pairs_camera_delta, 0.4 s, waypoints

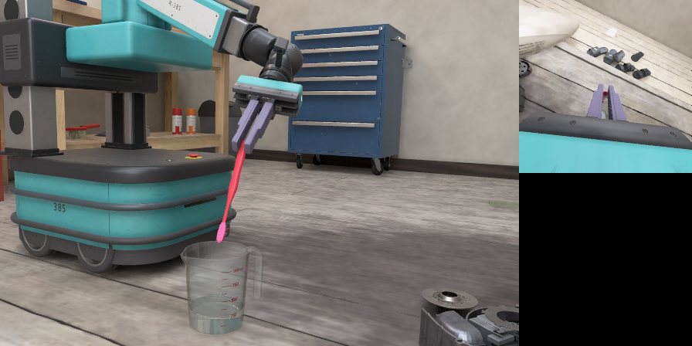R -29 -52 818, -32 70 -64, -95 -20 25, 12. Camera 396, 2 -99 -13

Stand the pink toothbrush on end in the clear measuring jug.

position x=-41 y=+21 z=-23 rotation rx=+14.1 ry=+3.3 rz=-9.5 grip=-1
